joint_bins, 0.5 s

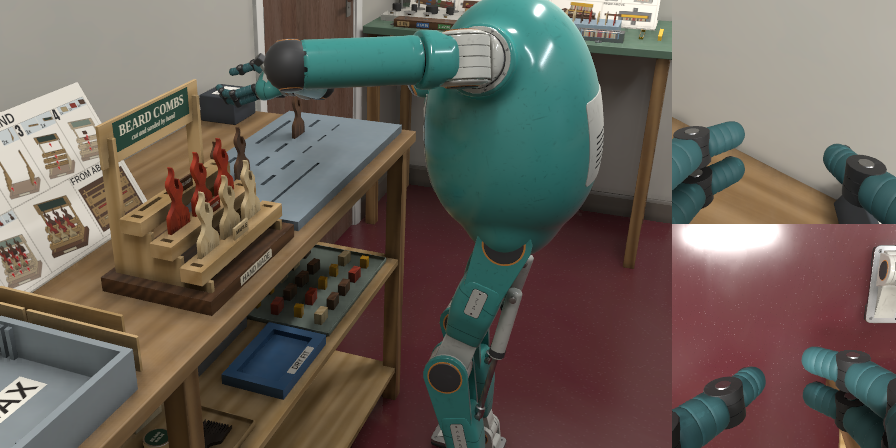R joints -3 60 -74 90 7 -31 -15, 19 -390 492, 2 -1 -100, 0 100 -1, 21, tips 0 -20 146, 12 18 146, -12 18 146. L joints 86 56 -93 120 -7 -77 -130, 588 127 1068, 99 -8 -11, -1 -86 50, 46, tips 0 32 145, 12 -31 147, -12 -31 147. Torso joints 488. Base. Camera -352 1740 1586, 35 -83 -43, -92 -39 -1

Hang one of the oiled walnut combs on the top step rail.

129 128 128 128 129 128 128 43 128 128 128 128 128 128 128 128 128 128 128 128 127 128 129 128 92 128 128 128 128 128 128 128 128 128 128 91 189 128
